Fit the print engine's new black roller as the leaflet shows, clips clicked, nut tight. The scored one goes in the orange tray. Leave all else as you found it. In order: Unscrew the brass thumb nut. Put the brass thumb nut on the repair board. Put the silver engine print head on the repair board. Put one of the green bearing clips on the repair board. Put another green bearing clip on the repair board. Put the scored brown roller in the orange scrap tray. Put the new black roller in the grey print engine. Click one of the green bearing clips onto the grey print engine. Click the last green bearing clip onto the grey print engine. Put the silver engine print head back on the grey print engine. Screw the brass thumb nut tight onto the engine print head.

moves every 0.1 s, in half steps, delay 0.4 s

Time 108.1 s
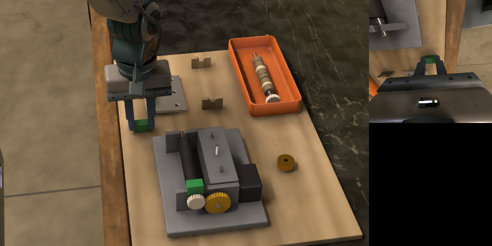C542 R478689459500600500401500484025e451564409

R562446444
R580478430499502502500
R579502432e533514465
R555522454
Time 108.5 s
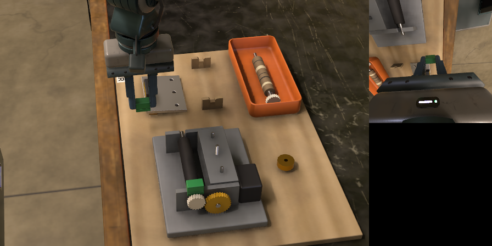C542 R480673457500600500401500484025e442558404

R528530476
R508522493
hold
hold
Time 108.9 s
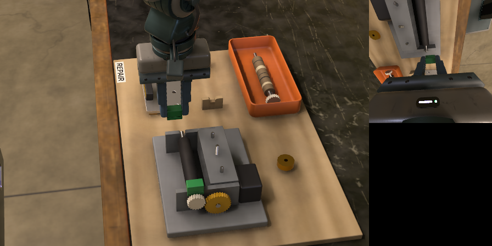C542 R496670444499600500401499485025e443558396

hold
R498506499
R499512497500498500500
R499510497
